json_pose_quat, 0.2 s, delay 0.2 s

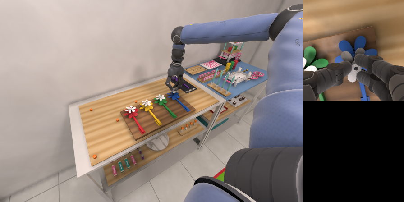R 728 -543 117, 0 0 -100, -23 -97 0, 5, tips 0 -14 177, 15 11 178, -15 16 178. Base. Head -28 41. Camera 130 -47 659, 66 -35 -66, -47 -89 0
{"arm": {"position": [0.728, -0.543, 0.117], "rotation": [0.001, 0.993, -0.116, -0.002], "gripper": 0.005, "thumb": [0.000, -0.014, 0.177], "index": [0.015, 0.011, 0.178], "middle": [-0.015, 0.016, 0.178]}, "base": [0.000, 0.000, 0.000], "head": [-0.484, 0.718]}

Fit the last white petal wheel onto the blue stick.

{"arm": {"position": [0.728, -0.544, 0.112], "rotation": [0.001, 0.993, -0.116, -0.001], "gripper": 0.000, "thumb": [0.000, -0.010, 0.175], "index": [0.015, 0.009, 0.178], "middle": [-0.015, 0.013, 0.177]}}
